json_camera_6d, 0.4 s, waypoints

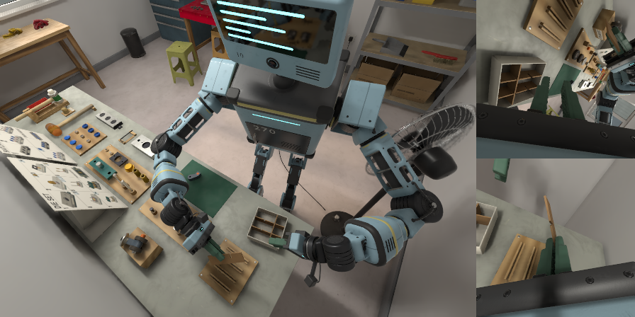R -56 317 693, 73 69 0, -29 30 -91, 2. L 124 282 711, -68 16 72, -67 -54 -51, 20. Base. Camera 902, -7 -59 -80
{"right": {"position": [-0.056, 0.317, 0.693], "rotation": [0.624, -0.660, -0.418, -0.290, 0.302, -0.908], "gripper": 0.002}, "left": {"position": [0.124, 0.282, 0.711], "rotation": [-0.305, 0.826, -0.474, -0.666, -0.541, -0.514], "gripper": 0.020}, "base": [0.000, 0.000, 0.000]}

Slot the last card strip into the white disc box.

{"right": {"position": [-0.046, 0.289, 0.688], "rotation": [0.533, -0.820, -0.206, -0.232, 0.092, -0.968], "gripper": 0.000}, "left": {"position": [0.099, 0.280, 0.688], "rotation": [-0.335, 0.878, -0.343, -0.506, -0.475, -0.720], "gripper": 0.020}, "base": [0.000, 0.000, 0.000]}
